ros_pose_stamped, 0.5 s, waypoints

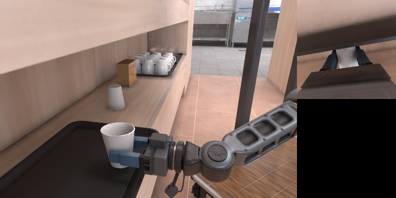R 784 -101 71, 70 -71 -1, 71 70 0, 55. Camera 959 324 370, -49 -80 -35, -85 52 -1
pose: {position: {x: 0.7836, y: -0.1011, z: 0.0708}, orientation: {x: 0.275, y: 0.654, z: -0.272, w: 0.650}}
gripper: {position: 0.0551}

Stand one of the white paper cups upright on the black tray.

pose: {position: {x: 0.7845, y: -0.1023, z: 0.0511}, orientation: {x: 0.275, y: 0.654, z: -0.271, w: 0.650}}
gripper: {position: 0.0940}
